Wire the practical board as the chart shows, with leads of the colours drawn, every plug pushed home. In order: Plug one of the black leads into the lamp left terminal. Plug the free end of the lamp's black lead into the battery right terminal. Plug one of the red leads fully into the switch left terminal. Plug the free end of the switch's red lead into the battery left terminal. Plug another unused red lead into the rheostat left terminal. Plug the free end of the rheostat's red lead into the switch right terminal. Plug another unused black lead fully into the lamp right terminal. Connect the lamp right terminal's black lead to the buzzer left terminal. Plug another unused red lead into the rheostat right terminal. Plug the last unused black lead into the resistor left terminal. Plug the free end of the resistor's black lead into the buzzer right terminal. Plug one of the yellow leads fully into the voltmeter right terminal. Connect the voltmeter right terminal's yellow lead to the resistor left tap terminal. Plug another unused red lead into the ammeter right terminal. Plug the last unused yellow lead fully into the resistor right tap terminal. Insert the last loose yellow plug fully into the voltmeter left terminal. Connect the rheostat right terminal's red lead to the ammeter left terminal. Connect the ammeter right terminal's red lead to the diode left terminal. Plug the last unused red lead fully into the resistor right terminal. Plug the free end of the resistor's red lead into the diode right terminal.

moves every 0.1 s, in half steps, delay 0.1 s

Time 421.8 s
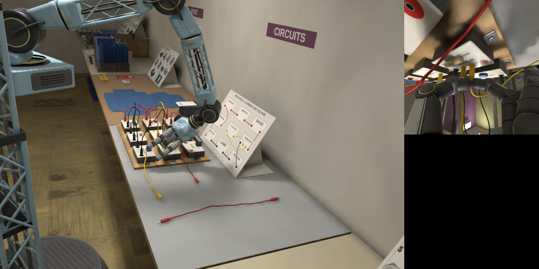C523 R468650587432570523468501405000t500487657i530616664m500510661r470616664e468498559

Rt500465516m500533512
Rt500472508i500505496
R494506508t500472505m500509501
Rt500472503r500501499
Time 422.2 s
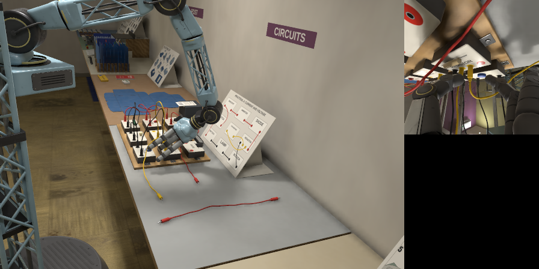C523 R469650585432569524468501405050t500471671i530622659m500544677r470624657e468498557

Rt500470502
R497502516t500467503
R504492514t500464503e497494503
R512480510t500468503e496488502
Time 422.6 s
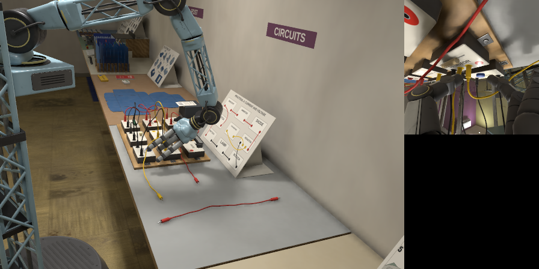C523 R469649586432569524468501405068t500455672i530625657m500546677r470624657e468498558

R525466492t500499502e495480493
R540456483500500497500t500511502
R549456475498502496500t500514502
R555458465496502492500
